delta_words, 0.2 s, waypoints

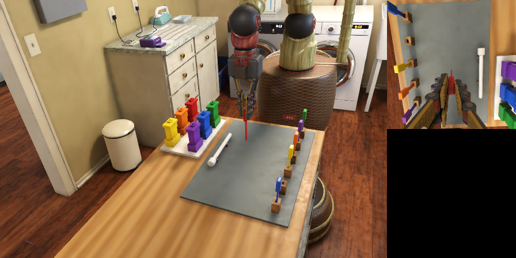R 118 488 870, 0 100 -1, -90 1 44, 11. Base. Camera 708, -5 53 85, 100 10 0

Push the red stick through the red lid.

R left 32 up 9 away 54 tipaway 1 close 11 B500500500
